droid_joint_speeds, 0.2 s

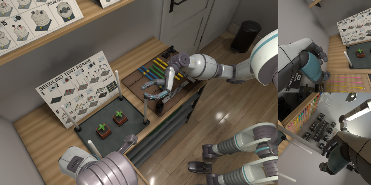R joints 2 30 10 133 -81 49 39, 535 -186 302, 94 35 0, -35 94 1, 26, tips 21 35 153, 32 81 154, 9 81 155. L joints 84 51 -49 112 66 -86 31, 696 200 436, 0 0 -100, -94 34 0, 36, tips 21 -30 153, 34 -86 155, 9 -86 154. Torso joints 534. Base. Camera 532 303 1003, 4 -57 -82, -100 -6 -1

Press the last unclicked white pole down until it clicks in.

[-0.02, -0.03, -0.02, -0.05, 0.02, 0.00, -0.09, 0.78, 0.000, 0.000, 0.000, 0.000, 0.000, 0.000, 0.000, 0.000, 0.000, 0.01, -0.01, 0.00, -0.01, 0.00, -0.01, 0.00, 0.70, 0.000, 0.000, 0.000, 0.000, 0.000, 0.000, 0.000, 0.000, 0.000, -0.002, 0.000, 0.000, 0.00]
